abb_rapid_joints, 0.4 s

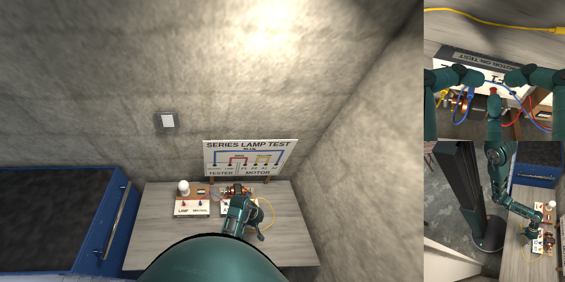R joints 22 -4 101 -32 -83 -97, 366 -154 117, 18 8 -98, 18 98 11, 27, tips 0 -22 136, 19 11 137, -19 11 137. Torso joints 841. Base. Camera 109 1 955, 67 1 -74, 1 -100 0
MoveAbsJ [21.6,-3.7,101.0,-31.8,-83.1,-97.3], vmax, fine, tool0;
g_MoveTo 27.3;
Set_thumb [0.0,-21.9,136.4];
Set_index [18.9,10.9,136.6];
Set_middle [-19.2,11.1,136.6];
Set_torso [841.2];
Set_base [0.0,0.0,0.0];

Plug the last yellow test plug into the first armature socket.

MoveAbsJ [23.1,4.2,84.4,-22.6,-103.3,-88.4], vmax, fine, tool0;
g_MoveTo 27.6;
Set_thumb [0.0,-22.5,136.2];
Set_index [18.5,10.6,136.2];
Set_middle [-19.0,11.1,136.7];
